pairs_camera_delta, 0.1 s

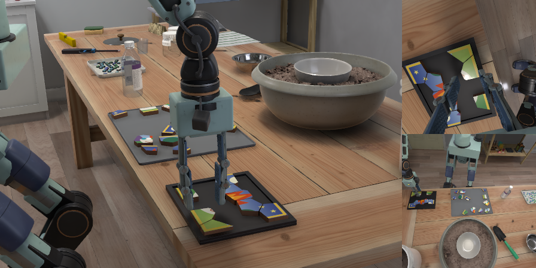R 5 104 991, 4 93 37, -96 13 -24, 44. Base. Camera 510, -3 -93 -37

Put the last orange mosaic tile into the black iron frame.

position x=+1 y=-24 z=+38 rotation rx=+0.4 ry=+8.0 rz=+3.6 grip=+16
